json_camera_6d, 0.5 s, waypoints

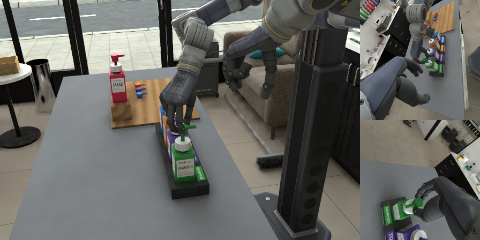R 8 16 902, 3 90 44, -52 39 -76, 20, tips 15 29 124, 24 64 125, 6 65 125, -10 43 56, -22 41 51. L 144 -66 706, 3 89 46, 70 31 -64, 54, tips 16 -12 125, 24 -82 126, 6 -81 125, -10 -40 66, -22 -39 60. Base. Camera 627, -3 -88 -46
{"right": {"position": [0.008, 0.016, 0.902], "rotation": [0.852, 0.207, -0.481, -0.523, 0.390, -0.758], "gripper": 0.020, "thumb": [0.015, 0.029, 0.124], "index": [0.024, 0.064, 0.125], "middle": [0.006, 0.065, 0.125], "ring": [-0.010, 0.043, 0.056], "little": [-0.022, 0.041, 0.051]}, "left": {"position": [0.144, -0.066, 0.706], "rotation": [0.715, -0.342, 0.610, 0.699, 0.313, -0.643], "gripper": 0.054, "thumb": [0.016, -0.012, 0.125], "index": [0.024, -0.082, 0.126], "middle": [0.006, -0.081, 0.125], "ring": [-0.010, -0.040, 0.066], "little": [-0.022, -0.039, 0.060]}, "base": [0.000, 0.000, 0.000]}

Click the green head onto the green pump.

{"right": {"position": [0.007, 0.008, 0.899], "rotation": [0.852, 0.206, -0.482, -0.523, 0.392, -0.757], "gripper": 0.027, "thumb": [0.015, 0.025, 0.124], "index": [0.024, 0.068, 0.125], "middle": [0.006, 0.069, 0.125], "ring": [-0.009, 0.041, 0.057], "little": [-0.021, 0.040, 0.052]}, "left": {"position": [0.144, -0.065, 0.706], "rotation": [0.715, -0.342, 0.610, 0.699, 0.313, -0.643], "gripper": 0.055, "thumb": [0.015, -0.012, 0.125], "index": [0.024, -0.082, 0.126], "middle": [0.005, -0.081, 0.125], "ring": [-0.010, -0.040, 0.066], "little": [-0.021, -0.039, 0.060]}, "base": [0.000, 0.000, 0.000]}
